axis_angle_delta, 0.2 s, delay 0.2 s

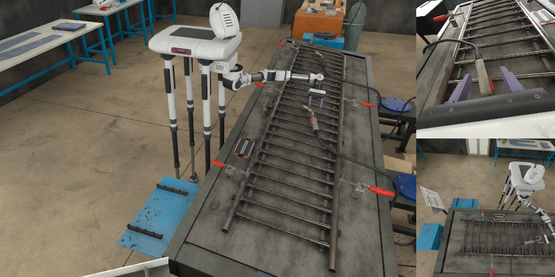R 790 222 137, 7 -85 -53, -98 -14 10, 66. Base. Camera 802 -1868 1248, -30 76 -58, 93 36 -1

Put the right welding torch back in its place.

position: -3.4 5.2 7.7; rotation: -0.86 -0.09 0.50 12.8
base: 0.0 0.0 0.0
